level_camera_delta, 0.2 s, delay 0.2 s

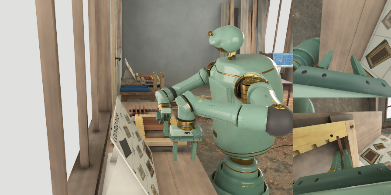R 106 510 1162, 5 77 -64, 6 -64 -77, 9. L 149 469 868, 0 100 0, -100 0 -7, 56. Base. Camera 553, 1 27 96, 100 -2 0

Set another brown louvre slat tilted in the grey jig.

R498491510501499500511 L500500500500500500500 B500500500
